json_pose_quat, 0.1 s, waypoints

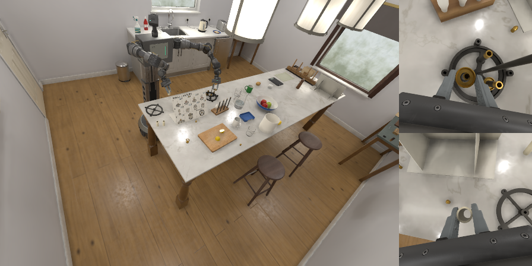R 440 -57 181, 51 13 -85, 25 -97 0, 25. L 562 565 110, 42 -31 -85, -60 -80 -1, 39. Base. Camera 1758 -919 1303, -44 51 -74, 62 77 16
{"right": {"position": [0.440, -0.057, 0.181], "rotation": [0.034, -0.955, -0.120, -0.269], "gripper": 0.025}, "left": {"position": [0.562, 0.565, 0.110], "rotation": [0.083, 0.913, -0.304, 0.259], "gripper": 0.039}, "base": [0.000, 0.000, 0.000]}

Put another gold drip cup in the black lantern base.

{"right": {"position": [0.440, -0.058, 0.180], "rotation": [0.035, -0.955, -0.120, -0.270], "gripper": 0.000}, "left": {"position": [0.562, 0.559, 0.111], "rotation": [0.090, 0.904, -0.328, 0.258], "gripper": 0.000}, "base": [0.000, 0.000, -0.001]}
